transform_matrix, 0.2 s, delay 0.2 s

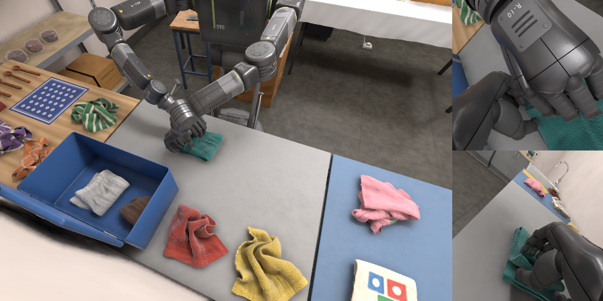R 459 -45 817, 7 31 -95, 20 93 31, 30, tips 15 24 124, 21 69 125, 4 70 125, -12 69 122, -28 72 109. L 550 -68 817, 6 30 -95, 20 93 31, 30, tips 15 -24 124, 21 -70 125, 4 -69 125, -12 -70 122, -27 -71 110. Base. Camera 969 207 1514, -53 -14 -84, -25 97 0
right matrix: -0.978 0.200 0.065 0.459 0.211 0.929 0.305 -0.045 0.001 0.312 -0.950 0.817; gripper: 0.030; thumb: 0.015 0.024 0.124; index: 0.021 0.069 0.125; middle: 0.004 0.070 0.125; ring: -0.012 0.069 0.122; little: -0.028 0.072 0.109
left matrix: -0.978 0.199 0.065 0.550 0.209 0.931 0.299 -0.068 -0.001 0.306 -0.952 0.817; gripper: 0.030; thumb: 0.015 -0.024 0.124; index: 0.021 -0.070 0.125; middle: 0.004 -0.069 0.125; ring: -0.012 -0.070 0.122; little: -0.027 -0.071 0.110
base: 0.000 0.000 0.000

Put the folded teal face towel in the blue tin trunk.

right matrix: -0.978 0.200 0.065 0.455 0.210 0.929 0.305 -0.059 0.001 0.312 -0.950 0.835
left matrix: -0.978 0.198 0.065 0.547 0.208 0.931 0.299 -0.082 -0.002 0.306 -0.952 0.835; gripper: 0.031; index: 0.021 -0.069 0.125; little: -0.027 -0.072 0.109
